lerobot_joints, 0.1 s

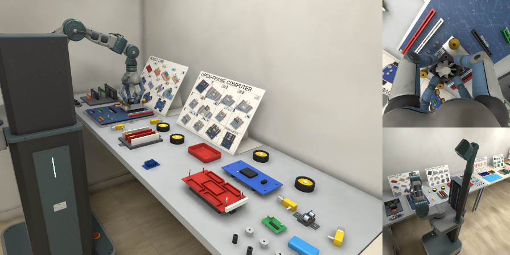R joints 6 93 50 68 -1 62 -98, 152 -507 78, 1 0 -100, 100 0 1, 56, tips 0 -37 157, 37 0 157, 0 38 158, -38 0 157. Torso joints 589. Base. Camera -1248 165 558, 73 -57 -39, -60 -80 5
{"j1.pos": 6.4, "j2.pos": 92.7, "j3.pos": 49.8, "j4.pos": 68.3, "j5.pos": -1.2, "j6.pos": 61.7, "j7.pos": -97.7, "grip.pos": 35, "thumb_x.pos": 0.0, "thumb_y.pos": -37.2, "thumb_z.pos": 157.0, "index_x.pos": 36.7, "index_y.pos": 0.0, "index_z.pos": 157.1, "middle_x.pos": 0.0, "middle_y.pos": 37.6, "middle_z.pos": 157.9, "ring_x.pos": -38.3, "ring_y.pos": 0.0, "ring_z.pos": 157.5, "t1.pos": 588.8, "forward.pos": 0.0, "left.pos": 0.0, "turn_left.pos": 0.0}

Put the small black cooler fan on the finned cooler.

{"j1.pos": 6.6, "j2.pos": 92.5, "j3.pos": 49.4, "j4.pos": 68.3, "j5.pos": -1.3, "j6.pos": 62.3, "j7.pos": -97.7, "grip.pos": 39, "thumb_x.pos": 0.0, "thumb_y.pos": -42.2, "thumb_z.pos": 157.0, "index_x.pos": 41.7, "index_y.pos": 0.0, "index_z.pos": 157.0, "middle_x.pos": 0.0, "middle_y.pos": 43.1, "middle_z.pos": 157.9, "ring_x.pos": -43.3, "ring_y.pos": 0.0, "ring_z.pos": 157.4, "t1.pos": 588.9, "forward.pos": 0.2, "left.pos": 0.0, "turn_left.pos": 0.0}
